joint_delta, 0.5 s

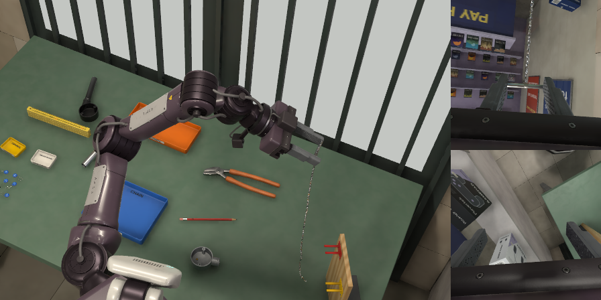R joints -26 132 29 111 -71 32 137, 442 -320 321, 0 0 -100, 0 100 0, 110. L joints 105 46 -53 92 -74 11 98, 573 90 630, 56 -68 -47, 77 63 0, 48. Torso joints 782. Camera -150 -435 1770, 40 45 -80, 77 -63 3

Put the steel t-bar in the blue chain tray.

R501500500500500500500500 L486648591551465593478490
